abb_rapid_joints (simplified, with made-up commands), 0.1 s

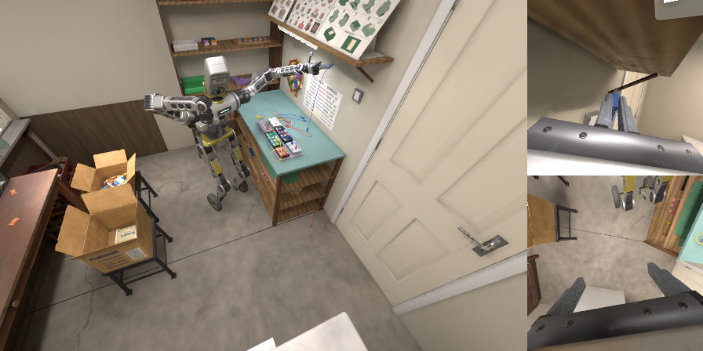R joints -16 135 39 99 -45 96 -147, 370 -282 1192, 0 0 -100, 0 100 0, 110. L joints 30 106 -11 83 -36 3 -41, 486 603 1393, 94 13 31, 14 -99 0, 11. Torso joints 395. Base. Camera 1194 -724 1882, -47 49 -73, 71 71 2
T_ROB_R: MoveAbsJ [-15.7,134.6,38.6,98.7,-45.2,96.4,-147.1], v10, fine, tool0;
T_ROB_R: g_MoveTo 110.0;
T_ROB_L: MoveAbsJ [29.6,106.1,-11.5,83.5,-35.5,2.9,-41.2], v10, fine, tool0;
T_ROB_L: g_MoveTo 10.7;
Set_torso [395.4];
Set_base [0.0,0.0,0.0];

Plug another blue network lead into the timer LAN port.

T_ROB_L: MoveAbsJ [21.0,106.8,-4.8,82.6,-35.0,1.2,-40.4], v400, fine, tool0;
T_ROB_L: g_MoveTo 0.0;
